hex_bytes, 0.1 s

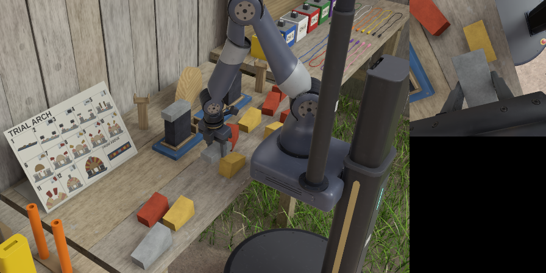R 52 1081 1399, 11 99 13, 76 1 -64, 50. Base. Camera 1197, 0 59 81, 100 -1 0

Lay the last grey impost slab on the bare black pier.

9037727C57FC80F7F2A10800800800
